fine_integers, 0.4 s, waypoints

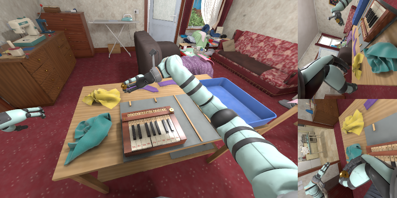R 516 -6 301, -43 88 17, 33 33 -88, 18, tips 13 24 104, 18 54 105, 3 54 105. L 467 325 216, 49 11 -87, -58 78 -24, 42, tips 10 -12 104, 18 -67 105, 3 -67 105. Base. Head -12 33. Camera 173 -17 548, 71 -17 -69, -20 -98 4
51588,-596,30085,-12548,-6185,-24,1765,1336,2394,10396,1841,5389,10488,329,5448,10476,46683,32520,21608,-9008,24604,-964,4177,1038,-1237,10414,1760,-6692,10509,325,-6655,10550,0,0,0,-2090,5837

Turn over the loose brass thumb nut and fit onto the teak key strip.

51827,-49,27932,-12028,-11244,-156,279,1354,3050,10225,1718,4982,10320,354,5205,10454,46662,32524,21618,-9006,24604,-971,4163,1037,-1208,10423,1730,-6773,10455,312,-6732,10504,1,-1,0,-2072,5843
